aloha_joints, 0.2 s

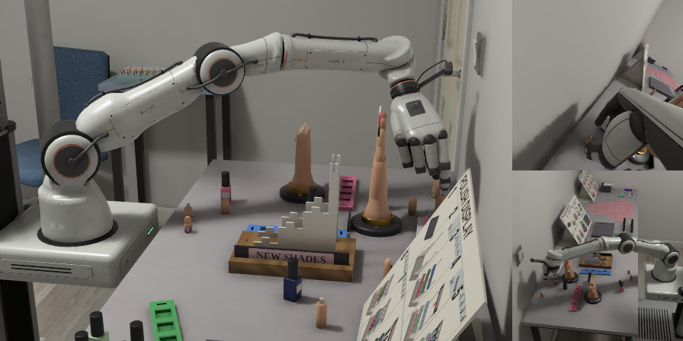R joints -26 57 38 -70 100 84, 831 208 89, 26 6 -96, 19 -98 -1, 25, tips 22 34 176, 22 99 178, 9 62 105, -14 57 94, -31 56 84. Torso joints 389. Base. Camera 690 -1318 627, -17 93 -33, 98 17 -1
[-0.452, 1.000, 0.666, -1.224, 1.738, 1.472, 0.18, 0.022, 0.034, 0.176, 0.022, 0.099, 0.178, 0.009, 0.062, 0.105, -0.014, 0.057, 0.094, -0.031, 0.056, 0.084, 0.389, 0.000, 0.000, 0.000]

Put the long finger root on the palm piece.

[-0.449, 0.965, 0.746, -1.191, 1.651, 1.497, 0.18, 0.021, 0.034, 0.177, 0.021, 0.098, 0.178, 0.009, 0.062, 0.105, -0.014, 0.057, 0.094, -0.030, 0.056, 0.084, 0.389, 0.000, 0.000, 0.000]
